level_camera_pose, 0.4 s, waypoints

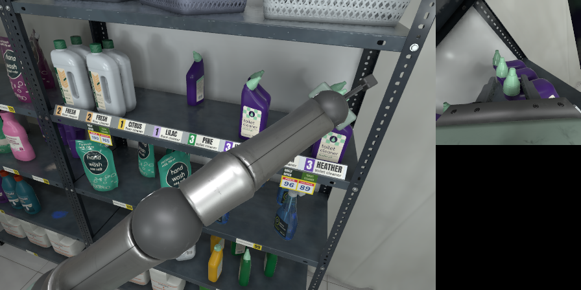R 323 285 662, 46 29 84, 63 55 -54, 51. Base. Camera 1240, 2 54 84, 100 -3 0
R581571416546529584563555446051 B500500500

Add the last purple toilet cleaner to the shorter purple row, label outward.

R581570415
